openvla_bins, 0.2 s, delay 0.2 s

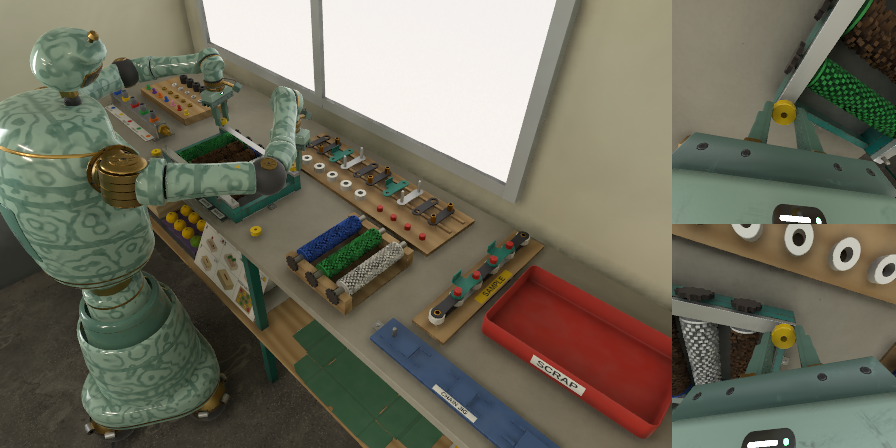R -134 -182 1435, 2 76 65, 93 22 -28, 31. L -406 -371 1659, 2 76 65, -50 58 -65, 31. Base. Camera 888, -2 -75 -66

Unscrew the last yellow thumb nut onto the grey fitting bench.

127 127 128 128 124 124 51 128 128 128 128 123 122 50 128 128 128
